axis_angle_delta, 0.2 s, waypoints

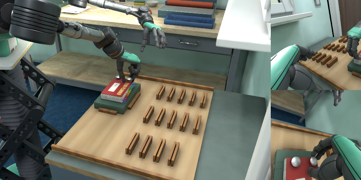R 467 -53 84, 2 0 -100, 81 58 2, 25, tips 15 27 125, 23 67 125, 6 67 126, -10 40 65, -22 40 58. L 573 128 137, -14 -61 -78, -55 71 -45, 96, tips 15 12 123, 21 -106 124, 4 -106 125, -13 -107 122, -28 -104 102. Base. Camera 446 -974 580, 5 86 -52, 100 -6 0

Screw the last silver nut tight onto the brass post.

right position: 0.1 0.0 0.1; rotation: 0.07 0.00 1.00 12.9; gripper: 2.5; thumb: 0.0 0.0 0.0; index: 0.0 0.0 0.0; middle: 0.0 0.0 0.0; ring: 0.0 0.0 0.1; little: 0.0 0.0 0.0
left position: 0.0 0.0 0.0
base: 0.0 0.0 0.0
